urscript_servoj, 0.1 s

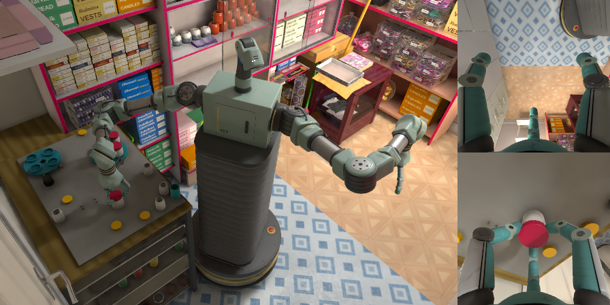R joints 46 67 -46 112 117 -120 14, 409 -398 76, 1 0 -100, 44 90 0, 43, tips 0 -30 145, 25 15 144, -26 14 145. L joints 101 41 71 115 36 119 72, 49 609 243, 0 0 -100, 0 -100 0, 142, tips 0 82 147, 71 -41 147, -71 -41 147. Torso joints 356. Base. Camera 1146 338 1270, -67 -23 -70, -35 94 3
servoj([0.7988, 1.1772, -0.8061, 1.9549, 2.0373, -2.0878, 0.2483]) # right
rq_move(178) # right
set_thumb([0.000, -0.030, 0.145]) # right
set_index([0.025, 0.015, 0.144]) # right
set_middle([-0.026, 0.014, 0.145]) # right
servoj([1.7710, 0.7089, 1.2348, 2.0058, 0.6364, 2.0845, 1.2502]) # left
rq_move(0) # left
set_thumb([0.000, 0.082, 0.147]) # left
set_index([0.071, -0.041, 0.147]) # left
set_middle([-0.071, -0.041, 0.147]) # left
set_torso([0.356])
set_base([0.000, 0.000, 0.0000])

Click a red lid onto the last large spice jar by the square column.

servoj([0.7911, 1.2248, -0.7899, 1.9696, 2.0698, -2.0785, 0.1890]) # right
rq_move(205) # right
set_thumb([0.000, 0.000, 0.131]) # right
set_index([-0.010, -0.005, 0.123]) # right
set_middle([0.011, -0.006, 0.121]) # right
servoj([1.7739, 0.7084, 1.2314, 2.0069, 0.6341, 2.0846, 1.2488]) # left
set_base([0.000, 0.000, 0.0001])
